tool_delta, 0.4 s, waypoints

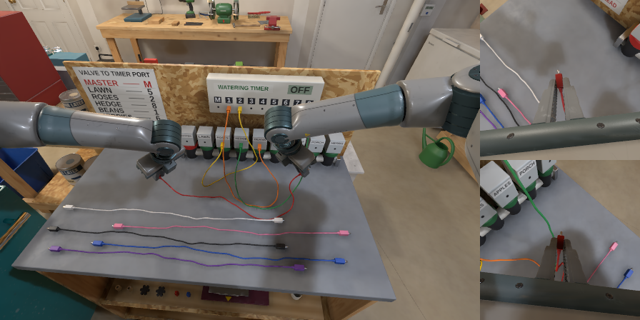R 203 515 477, 43 87 25, 51 -1 -86, 13. L -276 548 490, -38 87 32, 64 0 77, 12. Base. Head 4 44. Camera 671, 0 70 72, 100 0 0

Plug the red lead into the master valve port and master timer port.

R443379397526500455487 L514558472473501546488 B500500500 E500500
